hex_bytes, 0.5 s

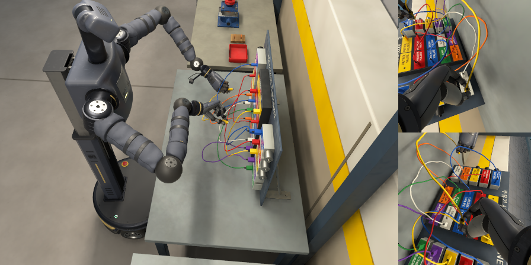R 109 1024 886, 74 57 -35, 42 0 91, 1, tips 16 35 124, 16 58 126, 7 45 63, -10 43 56, -22 42 51. L 157 1166 1239, 79 57 20, -24 0 97, 1, tips 15 -36 124, 17 -59 126, 7 -45 63, -10 -43 56, -22 -41 51. Base. Camera 1260, 0 78 62, 100 0 0

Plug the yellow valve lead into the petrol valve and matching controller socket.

6D8A067BA705801755FFF7F57A18267EF87C83180080080E80080080080080080069277C8F197480C904FFF80586182A7E679C8337F48008018027F47F57FA7F37FB800800800
